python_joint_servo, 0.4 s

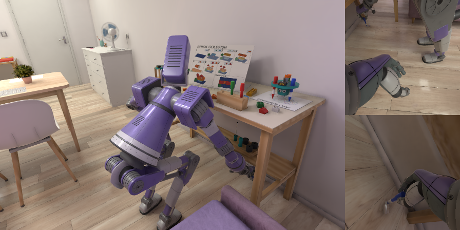R joints 74 19 -58 18 82 17 -42, 616 -353 115, 25 -36 -90, 96 20 18, 11, tips 16 34 124, 24 61 124, 7 60 125, -10 43 56. L joints 59 67 -60 105 80 -60 -39, 291 285 267, -52 27 -81, -18 89 41, 40, tips 15 -19 124, 24 -74 126, 6 -74 125, -10 -40 66. Torso joints 15. Base. Camera -519 -750 1168, 61 66 -43, 71 -70 -6
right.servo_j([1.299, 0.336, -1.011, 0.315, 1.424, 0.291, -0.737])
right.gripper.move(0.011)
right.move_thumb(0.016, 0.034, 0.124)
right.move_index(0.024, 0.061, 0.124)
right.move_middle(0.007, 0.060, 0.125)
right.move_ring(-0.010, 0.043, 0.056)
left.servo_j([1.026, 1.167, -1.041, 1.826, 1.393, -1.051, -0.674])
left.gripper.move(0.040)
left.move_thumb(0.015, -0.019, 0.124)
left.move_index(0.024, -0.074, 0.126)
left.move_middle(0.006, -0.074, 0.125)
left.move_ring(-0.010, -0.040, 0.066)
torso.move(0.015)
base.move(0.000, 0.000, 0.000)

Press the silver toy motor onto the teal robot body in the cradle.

right.servo_j([1.294, 0.347, -1.017, 0.326, 1.415, 0.288, -0.749])
right.gripper.move(0.000)
right.move_thumb(0.017, 0.051, 0.119)
right.move_index(0.022, 0.053, 0.122)
right.move_middle(0.006, 0.052, 0.121)
